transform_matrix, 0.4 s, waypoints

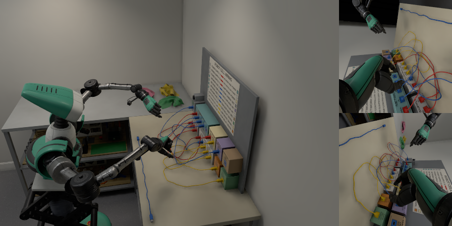R 612 -189 209, 66 1 -75, 2 100 3, 17, tips 15 25 124, 15 69 125, 6 44 74, -10 40 66, -21 39 60. L 619 189 233, 72 -1 -70, 2 100 0, 18, tips 15 -24 124, 15 -70 125, 7 -44 74, -10 -40 66, -22 -39 59. Base. Camera 376 -1328 1091, 17 86 -48, 98 -20 -1
right matrix: -0.749 0.022 0.662 0.612 0.035 0.999 0.006 -0.189 -0.662 0.028 -0.749 0.209; gripper: 0.017; thumb: 0.015 0.025 0.124; index: 0.015 0.069 0.125; middle: 0.006 0.044 0.074; ring: -0.010 0.040 0.066; little: -0.021 0.039 0.060
left matrix: -0.698 0.018 0.716 0.619 0.016 1.000 -0.009 0.189 -0.716 0.005 -0.698 0.233; gripper: 0.018; thumb: 0.015 -0.024 0.124; index: 0.015 -0.070 0.125; middle: 0.007 -0.044 0.074; ring: -0.010 -0.040 0.066; little: -0.022 -0.039 0.059
base: 0.000 0.000 0.000

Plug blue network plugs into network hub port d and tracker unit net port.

right matrix: -0.749 0.008 0.663 0.613 0.024 1.000 0.016 -0.190 -0.662 0.028 -0.749 0.208; middle: 0.006 0.043 0.074; little: -0.021 0.040 0.058
left matrix: -0.698 0.018 0.716 0.621 0.016 1.000 -0.009 0.188 -0.716 0.005 -0.698 0.232; middle: 0.007 -0.044 0.075; little: -0.021 -0.039 0.060
base: -0.065 -0.010 0.000
